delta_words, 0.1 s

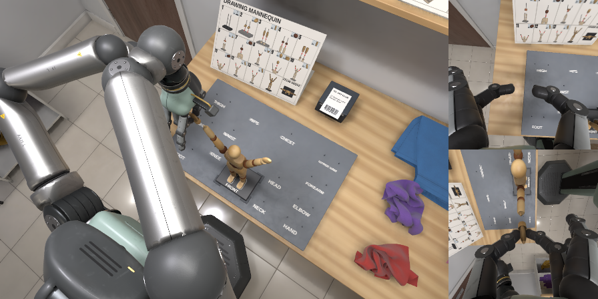R -128 593 292, 2 100 -2, -55 0 -84, 5, tips 0 -12 144, 23 78 145, 0 10 146, -23 84 143. L -227 785 563, 28 87 41, 83 0 -56, 26, tips 0 23 129, 23 -100 132, 0 -21 131, -23 -103 129. Base. Camera 1049, -8 94 32, 100 9 0

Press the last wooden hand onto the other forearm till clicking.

R left 2 away 1 tipaway 0 close 5t500510496m500483492r500506496 L left 2 down 1 away 1 tipaway 0 open 1t500500500i500496496m500500500r500500500 B500500500
